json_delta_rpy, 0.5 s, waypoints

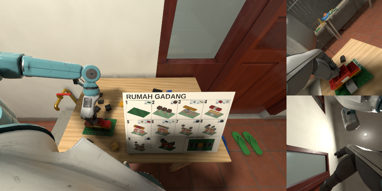R 376 -243 429, 90 21 38, -43 54 72, 96, tips 15 -12 123, 21 106 124, 4 106 125. L 250 361 93, 0 1 -100, 91 42 0, 0, tips 13 -42 123, 21 -48 125, 4 -49 125. Base. Head 29 52. Camera 145 35 586, 55 30 -78, 48 -88 0

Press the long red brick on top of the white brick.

{"right": {"position": {"x": 0.6, "y": 1.0, "z": 0.7}, "index": {"index_x": 0.0, "index_y": -0.1, "index_z": 0.0}, "middle": {"middle_x": 0.0, "middle_y": -0.1, "middle_z": 0.0}}, "left": {"position": {"x": 0.0, "y": 0.7, "z": 19.0}, "rotation": {"roll": -0.7, "pitch": -0.1, "yaw": -0.5}, "grip": 0.35, "thumb": {"thumb_x": 2.7, "thumb_y": 22.5, "thumb_z": 1.1}, "index": {"index_x": 0.1, "index_y": -20.5, "index_z": 0.5}, "middle": {"middle_x": 0.0, "middle_y": -24.8, "middle_z": 0.4}}, "base": {"forward": 0.0, "left": 0.1, "turn_left": 0.0}}
